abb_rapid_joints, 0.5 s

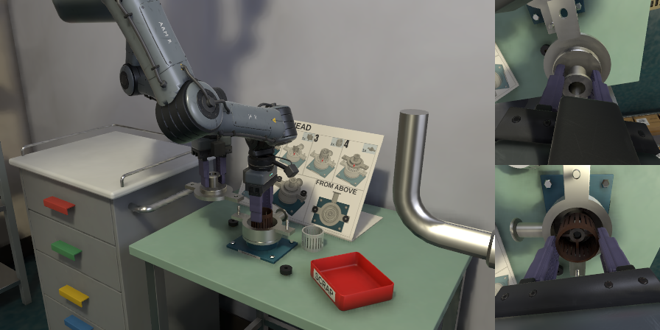R joints 20 14 -56 78 -66 -63 -32, 330 -41 99, 0 0 -100, -50 -87 0, 56. L joints -12 16 -52 111 4 -91 -13, 207 24 169, 0 0 -100, -89 -46 0, 37. Torso joints 688. Base. Camera 218 -1106 593, 7 94 -32, 100 -8 -1
T_ROB_R: MoveAbsJ [20.4,13.6,-56.3,77.9,-66.4,-63.0,-32.3], vmax, fine, tool0;
T_ROB_R: g_MoveTo 55.6;
T_ROB_L: MoveAbsJ [-11.9,15.6,-52.3,110.7,4.1,-91.1,-13.0], vmax, fine, tool0;
T_ROB_L: g_MoveTo 36.9;
Set_torso [688.3];
Set_base [0.0,0.0,0.0];

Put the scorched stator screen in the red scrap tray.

T_ROB_R: MoveAbsJ [30.0,16.1,-64.2,85.5,-83.2,-56.2,-8.6], vmax, fine, tool0;
T_ROB_R: g_MoveTo 49.6;
T_ROB_L: MoveAbsJ [-11.9,15.7,-52.4,111.2,4.1,-91.5,-12.9], vmax, fine, tool0;
T_ROB_L: g_MoveTo 20.0;
Set_base [-0.1,0.1,0.0];
